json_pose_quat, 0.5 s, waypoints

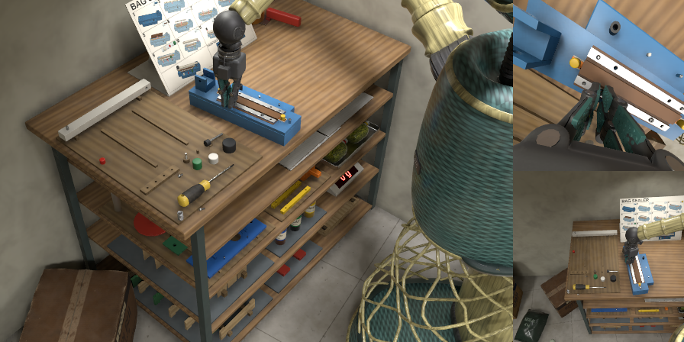R 654 -385 81, 2 5 -100, -93 36 0, 7. Base. Camera 601 1130 1276, -1 -71 -70, -100 1 0
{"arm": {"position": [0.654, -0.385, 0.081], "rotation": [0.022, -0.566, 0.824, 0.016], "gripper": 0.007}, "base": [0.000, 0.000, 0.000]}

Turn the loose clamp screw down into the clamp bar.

{"arm": {"position": [0.659, -0.393, 0.081], "rotation": [0.023, -0.072, 0.997, 0.000], "gripper": 0.000}}
